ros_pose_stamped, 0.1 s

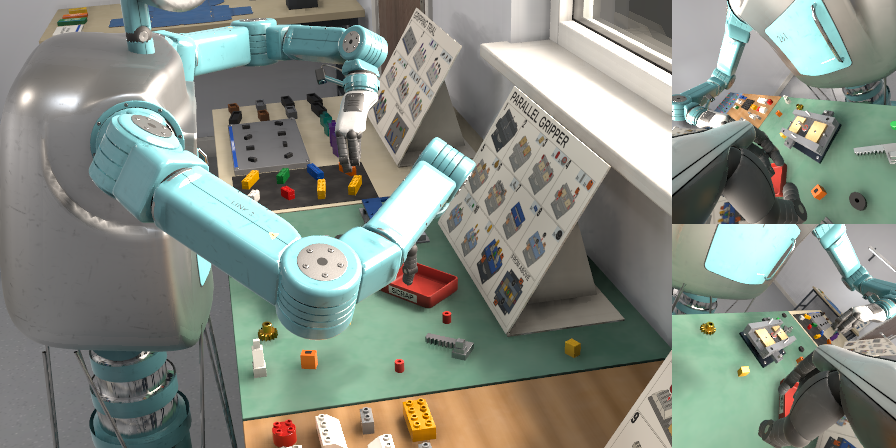R 440 -150 119, -1 3 -100, -28 96 3, 26, tips 16 16 125, 15 70 125, 7 44 74. L 426 159 162, 1 -1 -100, 34 94 -1, 16, tips 18 -25 107, 17 -68 108, 6 -44 74. Base. Camera 198 -1359 773, 11 90 -42, 99 -15 -6
right_pose: {position: {x: 0.4401, y: -0.1498, z: 0.1189}, orientation: {x: 0.141, y: -0.990, z: -0.014, w: 0.003}}
right_gripper: {position: 0.0257}
right_thumb: {thumb_x: 0.0156, thumb_y: 0.0162, thumb_z: 0.1245}
right_index: {index_x: 0.0155, index_y: 0.0698, index_z: 0.1255}
right_middle: {middle_x: 0.0067, middle_y: 0.0438, middle_z: 0.0739}
left_pose: {position: {x: 0.4256, y: 0.1586, z: 0.1616}, orientation: {x: 0.175, y: 0.985, z: -0.006, w: 0.007}}
left_gripper: {position: 0.0156}
left_thumb: {thumb_x: 0.0176, thumb_y: -0.0254, thumb_z: 0.1068}
left_index: {index_x: 0.0174, index_y: -0.0681, index_z: 0.1078}
left_middle: {middle_x: 0.0064, middle_y: -0.0438, middle_z: 0.0739}
base: {forward: 0.0000, left: 0.0000, turn_left: 0.000}

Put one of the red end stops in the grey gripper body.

right_pose: {position: {x: 0.4561, y: -0.1473, z: 0.1109}, orientation: {x: 0.184, y: -0.983, z: -0.018, w: 0.002}}
right_gripper: {position: 0.0187}
right_thumb: {thumb_x: 0.0156, thumb_y: 0.0200, thumb_z: 0.1245}
right_index: {index_x: 0.0155, index_y: 0.0671, index_z: 0.1255}
right_middle: {middle_x: 0.0067, middle_y: 0.0438, middle_z: 0.0741}
left_pose: {position: {x: 0.4567, y: 0.1969, z: 0.1621}, orientation: {x: 0.175, y: 0.985, z: -0.002, w: 0.007}}
left_gripper: {position: 0.0154}
left_thumb: {thumb_x: 0.0175, thumb_y: -0.0256, thumb_z: 0.1068}
left_index: {index_x: 0.0175, index_y: -0.0673, index_z: 0.1077}
left_middle: {middle_x: 0.0064, middle_y: -0.0438, middle_z: 0.0740}
